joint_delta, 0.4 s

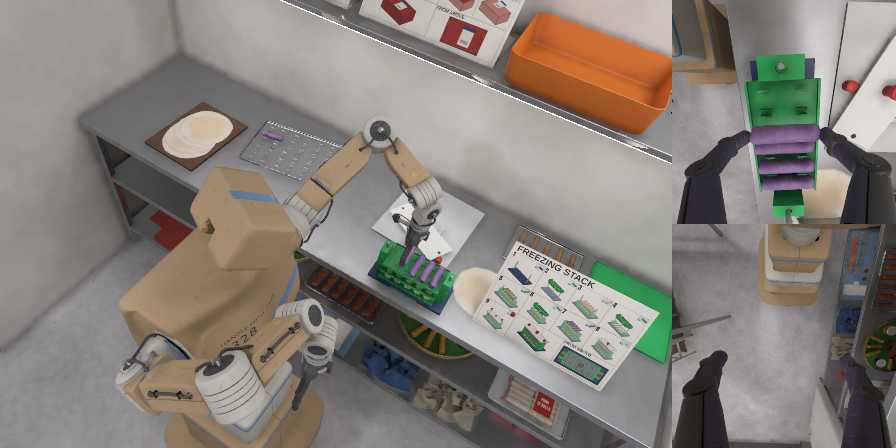R joints 136 -1 -103 107 -62 39 113, 283 -34 242, 0 0 -100, 0 100 0, 126, tips 0 -74 146, 0 74 147. L joints -17 121 1 111 -61 21 31, 291 515 136, 0 0 -100, 0 100 0, 77, tips 0 48 146, 0 -46 147. Torso joints 531. Base. Camera 481 -449 1414, -27 57 -78, 84 53 9

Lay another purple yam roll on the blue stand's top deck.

R500500499499500500499500 L495496500500504493500485t500498500i500503500 B500500500
